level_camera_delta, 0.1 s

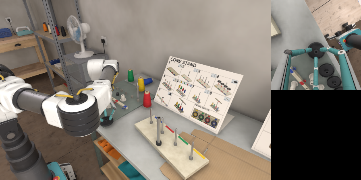R -197 588 736, 0 100 0, -94 0 33, 34, tips 0 -24 199, 20 12 200, -21 12 200. Base. Camera 630, -3 50 87, 100 6 0

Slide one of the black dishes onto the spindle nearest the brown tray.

R498515501500500500499t500500500i500501500m500500500 B500500500
